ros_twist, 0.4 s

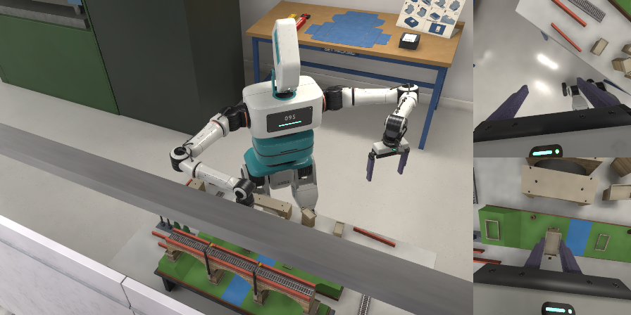R 469 -283 104, 0 0 -100, 67 75 0, 37. L 420 320 222, 0 0 -100, 0 -100 0, 128. Base. Camera 1553 -479 1444, -75 12 -64, 23 97 -8

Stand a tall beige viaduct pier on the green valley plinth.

right_twist: {linear: {x: 0.000, y: 0.000, z: -0.027}, angular: {x: 0.00, y: 0.00, z: 0.00}}
right_gripper: {position: 0.031}
left_twist: {linear: {x: 0.000, y: 0.000, z: 0.000}, angular: {x: 0.00, y: 0.00, z: 0.00}}
left_gripper: {position: 0.128}
cmd_vel: {linear: {x: 0.000, y: 0.000}, angular: {z: 0.000}}
